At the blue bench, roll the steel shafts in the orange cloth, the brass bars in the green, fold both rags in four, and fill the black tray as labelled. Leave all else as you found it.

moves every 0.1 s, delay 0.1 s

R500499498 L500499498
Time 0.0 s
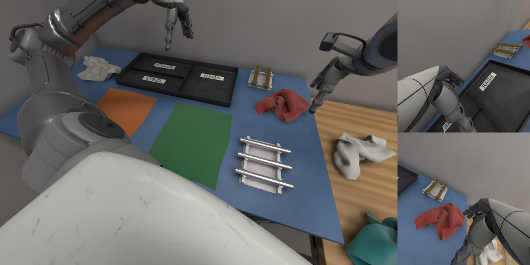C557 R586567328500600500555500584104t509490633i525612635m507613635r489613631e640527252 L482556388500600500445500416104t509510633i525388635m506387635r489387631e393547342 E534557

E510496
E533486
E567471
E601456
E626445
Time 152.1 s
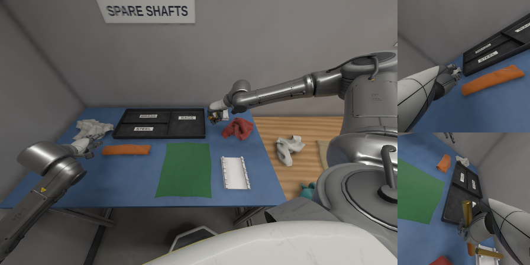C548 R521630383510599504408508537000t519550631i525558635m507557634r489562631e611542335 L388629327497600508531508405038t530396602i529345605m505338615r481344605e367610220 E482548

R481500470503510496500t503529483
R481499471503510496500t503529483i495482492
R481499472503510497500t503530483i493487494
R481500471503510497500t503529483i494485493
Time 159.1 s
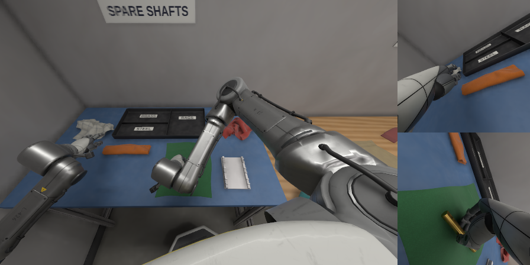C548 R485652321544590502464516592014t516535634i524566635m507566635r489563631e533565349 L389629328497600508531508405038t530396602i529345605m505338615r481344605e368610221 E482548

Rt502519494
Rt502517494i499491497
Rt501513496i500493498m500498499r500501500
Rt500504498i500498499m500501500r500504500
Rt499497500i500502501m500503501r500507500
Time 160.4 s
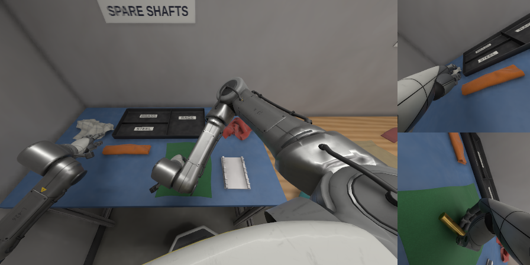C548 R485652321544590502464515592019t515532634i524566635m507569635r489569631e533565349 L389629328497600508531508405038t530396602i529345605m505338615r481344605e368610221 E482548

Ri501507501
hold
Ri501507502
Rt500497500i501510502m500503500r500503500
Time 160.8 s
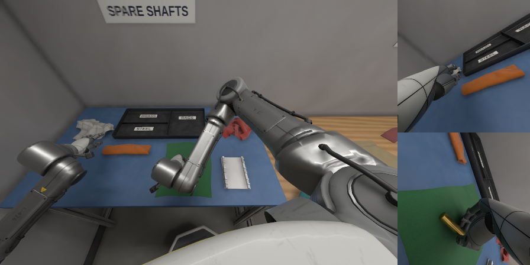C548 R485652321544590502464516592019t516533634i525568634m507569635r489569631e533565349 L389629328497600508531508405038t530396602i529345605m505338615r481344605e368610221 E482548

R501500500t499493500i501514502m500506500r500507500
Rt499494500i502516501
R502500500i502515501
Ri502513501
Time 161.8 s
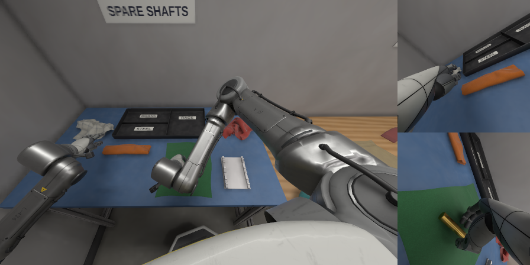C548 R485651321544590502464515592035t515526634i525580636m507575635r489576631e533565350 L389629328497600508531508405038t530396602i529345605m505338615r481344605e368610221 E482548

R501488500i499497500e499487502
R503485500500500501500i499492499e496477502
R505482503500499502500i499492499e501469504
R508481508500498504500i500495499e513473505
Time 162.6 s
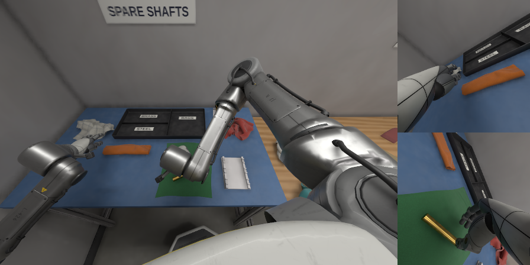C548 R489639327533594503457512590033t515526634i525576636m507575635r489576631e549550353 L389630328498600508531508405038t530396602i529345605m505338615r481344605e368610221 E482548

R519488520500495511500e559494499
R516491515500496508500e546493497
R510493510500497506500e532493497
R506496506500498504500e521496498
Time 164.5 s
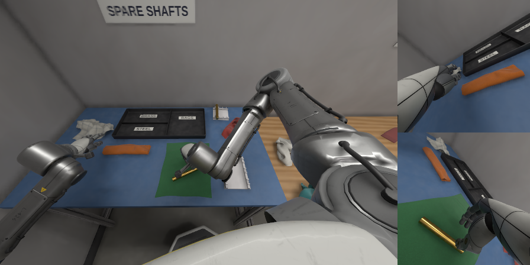C548 R490641325506600501452502588034t514525634i525576636m507576635r488577631e566559352 L389629327497600508531508405038t530396602i529345605m505338615r481344605e368610221 E482548

R493515485499502505500
R496515490
R499515496500500502500
R501514498500500501500
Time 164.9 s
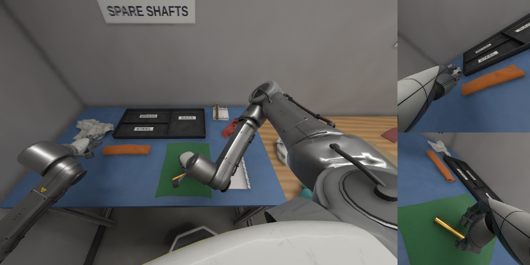C548 R487647320501600500454500589034t514525634i525576636m507576635r488577631e563569351 L389629327497600508531508405038t530396602i529345605m505338615r481344605e368610221 E482548

R502512499
R501509499
R501506499e499501500
R501504499
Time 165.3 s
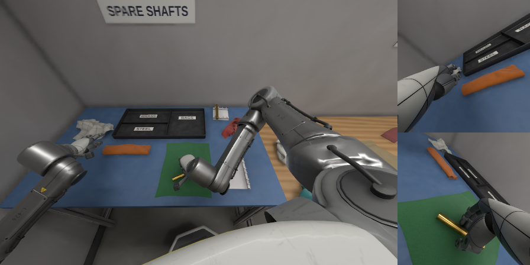C548 R487653320500600500454500589034t514525634i525576636m507576635r488577631e563573350 L389629327497600508531508405038t530396602i529345605m505338615r481344605e368610221 E482548

R501502500
hold
hold
Ri500501500
Rt500502500i500498500m500498500r500498500
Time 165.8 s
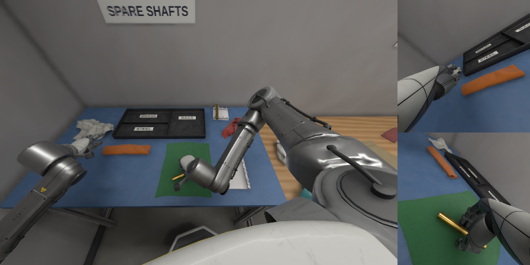C548 R487653320500600500454500589034t514525634i525576635m507576635r488577631e563573350 L389629328497600508531508405038t530396602i529345605m505338615r481344605e368610221 E482548

Rt501506500i500495500m500495500r500495500
hold
Rt501505500i500494500m500495500r500495500
Rt501504500i500494500m500495500r500495500
Rt501504500i500499500m500494500r500495500
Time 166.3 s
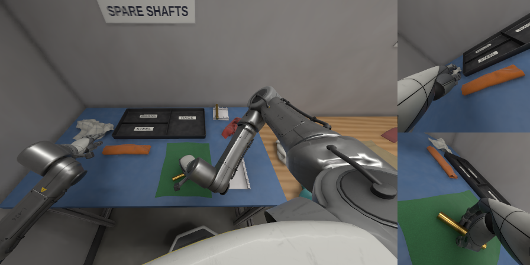C548 R487653320500600500454500589022t515531634i525570636m507570636r489571631e563573350 L389629327497600508531508405038t530396602i529345605m505338615r481344605e368610221 E482548

Rt501504500m500494500r500495500
Rt500502500m500499500r500495500
Rt501509497i499493498m499497498r500498500
Rt502518494i498487497m499494497r500497499
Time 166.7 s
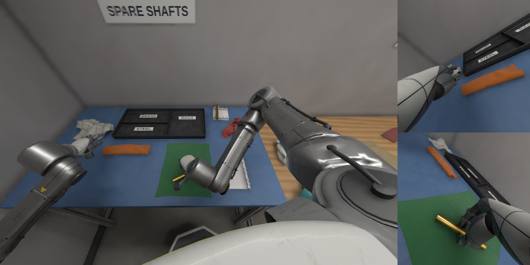C548 R487653320500600500454500589019t516533635i525570636m507567636r489567632e563573350 L389629327497600508531508405038t530396602i529345605m505338615r481344605e368610221 E482548

Rt502524492i498485496m499492497r500496498
Rt502522492
Rt502522492m500493497
Rt502523492m500493497
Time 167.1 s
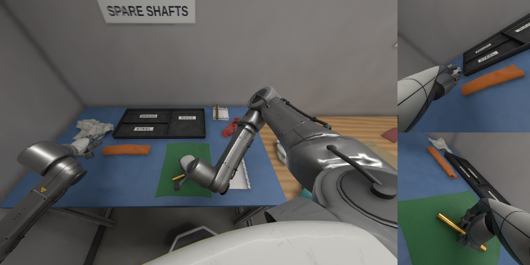C548 R487653320500600500454500589014t516535634i525566636m506566636r488565631e563573350 L389629327497600508531508405038t530396602i529345605m505338615r481344605e368610221 E482548

Rt502522492r500498499
Rt502522492
R501498499t502523492i498486495
R501497499t502523492
R501496499500501500500t502523492
R501494500500502500500t502523492i499486495
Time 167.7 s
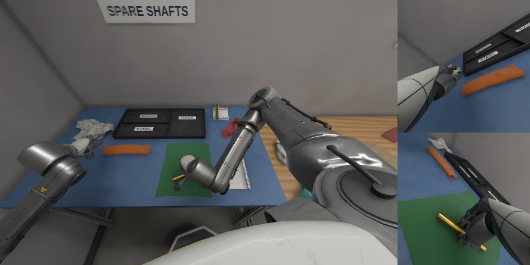C548 R487653320500600500455500589014t516535634i524566636m506566636r488565631e563573350 L389629327497600508531508405038t530396602i529345605m505338615r481344605e368610221 E482548

R500494500500504500500t502523492
R499494500500507500500t502523492
R499496499500509500500t502523492
R498496500500510500500t502523492
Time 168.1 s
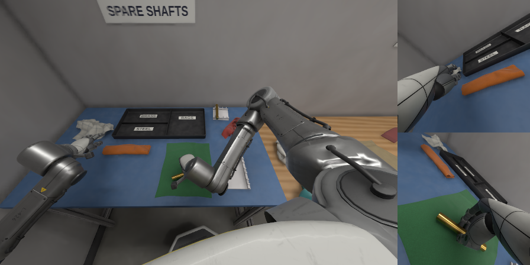C548 R486651320500600499463501593014t516535634i525566636m506566636r488566631e561575349 L389629327497600508531508405038t530396602i529345605m505338615r481344605e368610221 E482548

R499497500501512500500t502523492e490507499
R499497500501512500500t502523492
R499498500500512500500t502523492
R498499501500512500500t502523492
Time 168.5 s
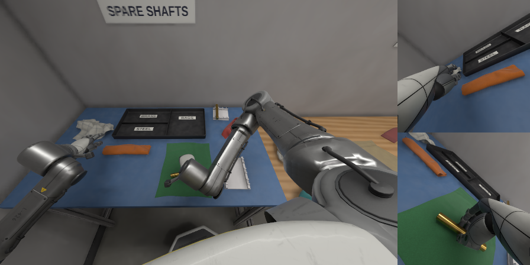C548 R485651320500600499479501598014t516535634i525566636m506566636r488566631e558578349 L389629327497600508531508405038t530396602i529345605m505338615r481344605e368610221 E482548

R499499500500511500500t502523492
R499499500501510500500t502523492e491507498
R499500500501509500500t503523492
R499501500500507500500t503523492
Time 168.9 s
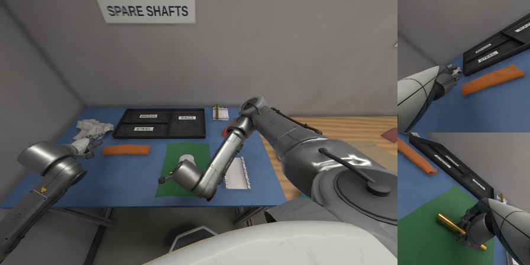C548 R485651321500600500492500600014t516535634i525566636m506566636r488566631e555581347 L389629327497600508531508405038t530396602i529345605m505338615r481344605e368610221 E482548

R501502499500504500500t503523492
R501502499t503523492
R502502499t503523492
Rt503523492
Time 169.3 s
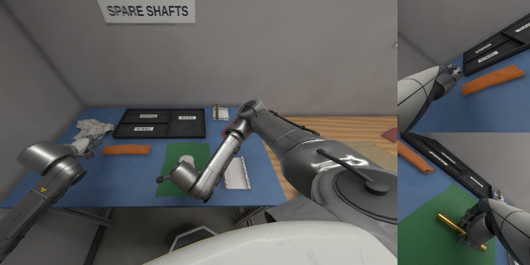C548 R484653321500600500497500600014t516535634i525566636m506566636r488566631e554584347 L389629327497600508531508405038t530396602i529345605m505338615r481344605e368610221 E482548

R501499500t503523492
Rt503523492
Rt503523492
Rt503523492
R501500499t502517495i498490497m500494498r500498500
Rt501506498i499496499m500498499r500499500
Rt500499500i500501500m500501500r500501500
hold
Ri500501500m500501500r500502500
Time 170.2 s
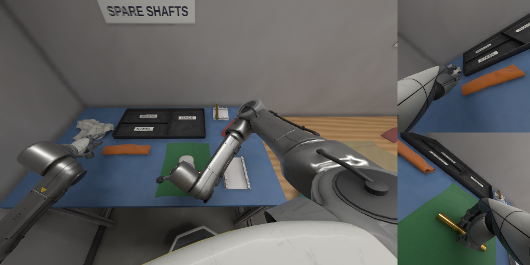C548 R484653321500600500497500600017t516533634i525567636m506567636r488566631e554584347 L389629328497600508531508405038t530396602i529345605m505338615r481344605e368610221 E482548

Rt500500499i500501500m500501500
Rt500498500i500503500m500503500r500503500
Rt499495500i500506500m500505500r500505500
hold
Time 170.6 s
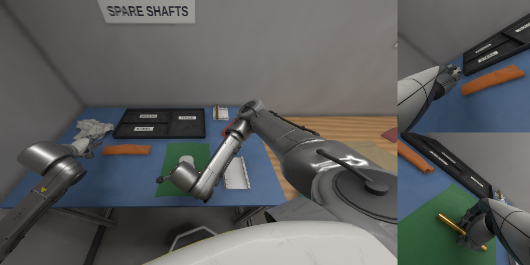C548 R484653321500600500497500600021t515532634i525569636m506569636r488569631e554584347 L389629328497600508531508405038t530396602i529345605m505338615r481344605e368610221 E482548

Rt500498500i500504500
hold
hold
Ri500499500
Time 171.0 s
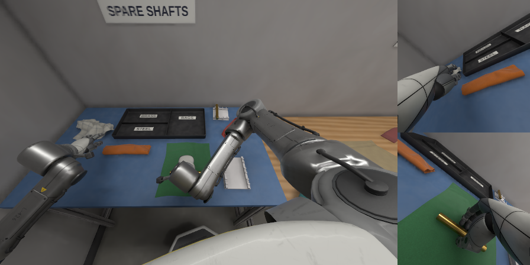C548 R484653321500600500497500600028t515529634i525573636m506572636r488572631e554584347 L389629328497600508531508405038t530396602i529345605m505338615r481344605e368610221 E482548

hold
hold
R501497499
R501494499
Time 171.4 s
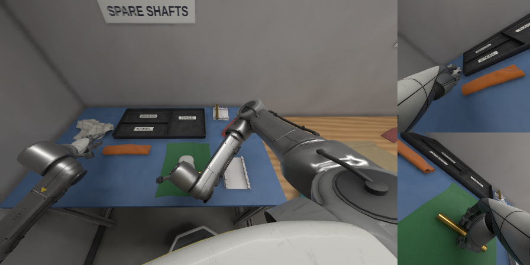C548 R484653321500600500497500600027t515529634i525573636m506572636r488572631e554584347 L389629328497600508531508405038t530396602i529345605m505338615r481344605e368610221 E482548

R502490499
R502487500e501490504
R504483503500498500500e504485505
R506481506500496500500e509481506
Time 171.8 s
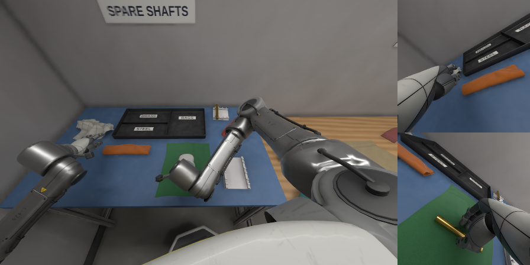C548 R485648322500600500496500600027t515529634i525572636m506572636r488572631e555581348 L389629328497600508531508405038t530396602i529345605m505338615r481344605e368610221 E482548

R510482510500493500500e518476507
R513483515500490500500
R517485519500486500500
R519486522500484500500
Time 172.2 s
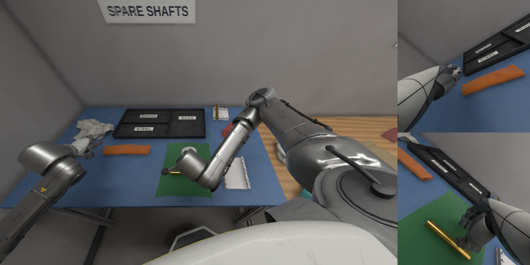C548 R489641328500600500482500598027t515529634i525572636m506572636r488572631e565570350 L389629327498600508531508405038t530396602i529345605m505338615r481344605e368610221 E482548

R520487524500483500500
R520487525500483501500e548464494
R521487524500483501500
R520486523500484501500
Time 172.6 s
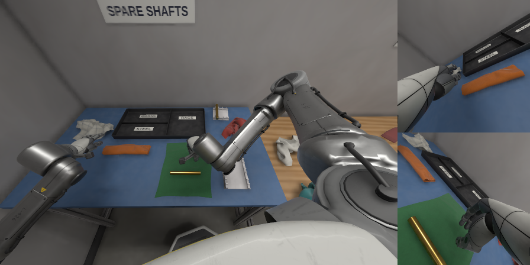C548 R496636338500600500459500591027t515529634i525572636m506572636r488572631e583556349 L388629327498600508531508405038t530396602i529345605m505338615r481344605e368610221 E482548

R518488520499486500500
R515490518499488500500
R511493513500491501500
R507495508500494501500
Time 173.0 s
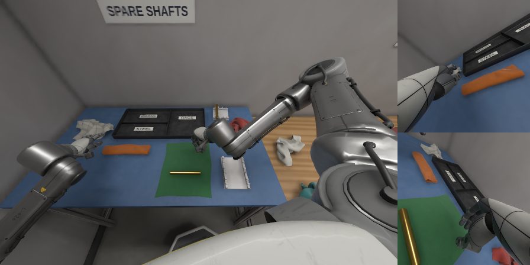C548 R502632345500600500444501583027t515529634i525572636m506572636r488572631e596547344 L388629327497600508531508405038t530396602i529345605m505338615r481344605e367610221 E482548

hold
hold
hold
B504499500
B513495500
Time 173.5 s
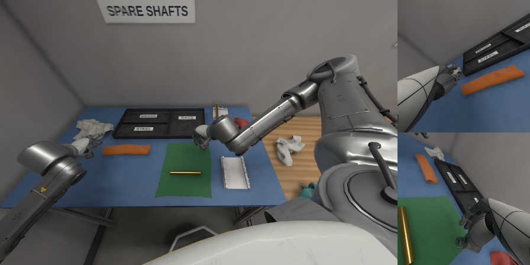C548 R503632346500600499442500581027t515529634i525572636m506572636r488572631e598546343 L388629328497600508531508405038t530396602i529345605m505338615r481344605e367610221 E482548

B525491500
B531490500
B527491500
B515495500
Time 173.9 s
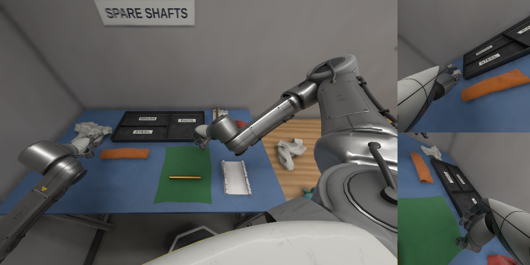C548 R503632347500600500442500581027t515529634i525572636m506572636r488572631e598546344 L388629328497600508531509405038t530396602i529345605m505338615r481344605e367610222 E482548

hold
hold
hold
hold
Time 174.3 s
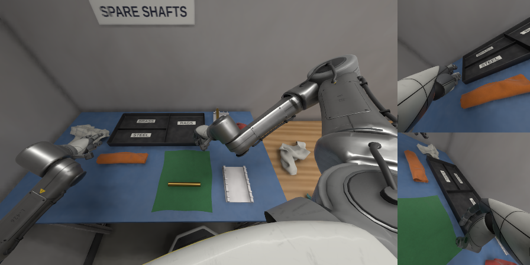C548 R503631345500600499442500581027t515529634i525572636m506572636r488572631e598546343 L389629327497600508531509405038t530396602i529345605m505338615r481344605e367610220 E482548

hold
hold
hold
hold
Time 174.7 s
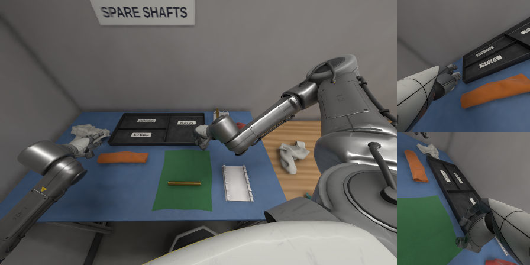C549 R503632346500600499442501581027t515529634i525572636m506572636r488572631e598546342 L388629327497600508531508405038t530396602i529345605m505338615r481344605e368610220 E482548

hold
hold
R502500505500498500500t500497500i500503500m500503500r500503500
R505499510500496500500t499496500i500504500m500504500r500504500
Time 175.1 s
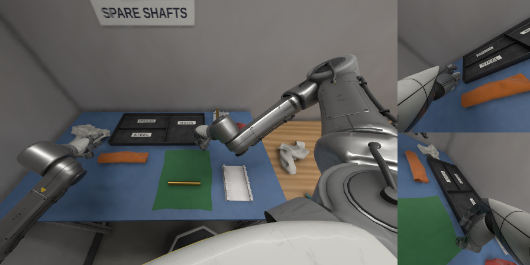C548 R503632346500600499442500581027t515529634i525572636m506572636r488572631e598546343 L388629328497600508531509405038t530396602i529345605m505338615r481344605e367610221 E482548

R510498518500492500500i500503500
R514498525500488500500
R518498533500485500500
R520498538500483501500
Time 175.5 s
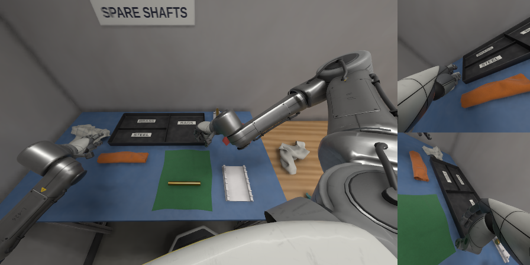C548 R507632355501600499431501573035t514525634i525576636m506576636r488576631e605540339 L388629327497600508531508405038t530396602i529345605m505338615r481344605e367610221 E482548

R521498541500482501500e508476492
R521498541500481500500
R521498541501482500500
R520498540500482501500
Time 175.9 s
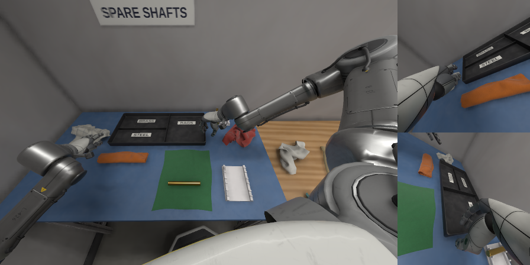C548 R514631370501600499417501555035t514525634i525576636m506576636r488576631e606533337 L388629327497600508531509405038t530396602i529345605m505338615r481344605e367610221 E482548

R519498540500482501500
R519497541501483500500
R517498540501485499500e458484516
R515501537501487499500e470502514
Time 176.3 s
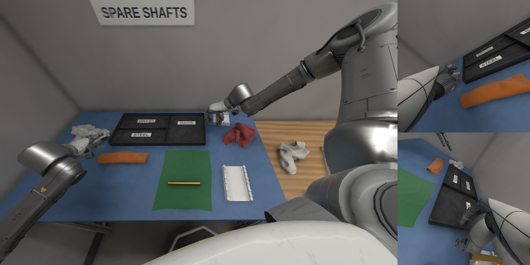C548 R522631389499600500404499529035t514525634i525576636m506576636r488576631e591519342 L388629327497600508531509405038t530396602i529345605m505338615r481344605e367610221 E482548

R514506532500490499500e478516514
R511508530499493500500e485524512
R509508530500494500500e488530512
R508509530500495500500e489534511
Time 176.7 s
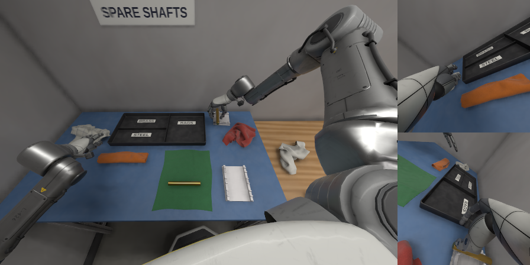C548 R527633403500600500401500516035t514525634i525576636m506576636r488576631e585527346 L388629327497600508531509405038t530396602i529345605m505338615r481344605e367610220 E482548

R508510530500495500500e488539511
R508510530500495500500e488543509
R508509527501495500500e486541508
R507507522501496500500e486538507
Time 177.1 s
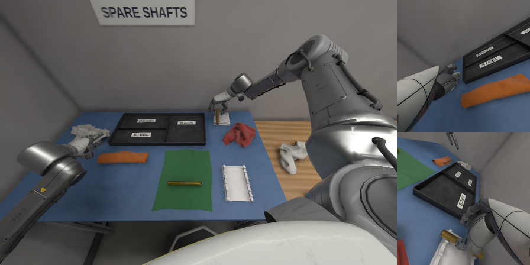C548 R530637416500600499400500508035t514525634i525576636m506576636r488576631e580542349 L388629327497600508531509405038t530396602i529345605m505338615r481344605e367610220 E482548

R505504515e489530504
R503502509501499500500e491523503
R501501503
hold
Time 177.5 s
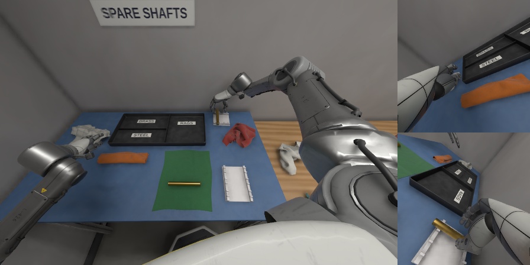C548 R532640422500600500400500505035t514525634i525576636m506576636r488576631e578550350 L388630327497600508531508405038t530396602i529345605m505338615r481344605e368610220 E482548

R500499499500500500500
hold
hold
hold
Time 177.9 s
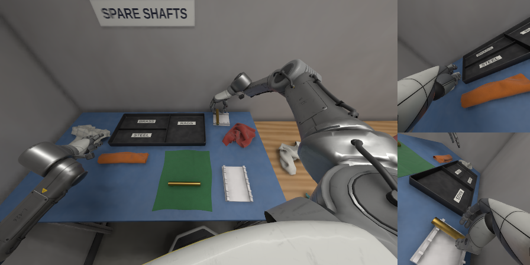C548 R532641423500600500400500504035t514525634i525576636m506576636r488576631e577551350 L388630327497600508531508405038t530396602i529345605m505338615r481344605e368610220 E482548

hold
R500498498
hold
R500498498
R500498498
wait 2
R500500498
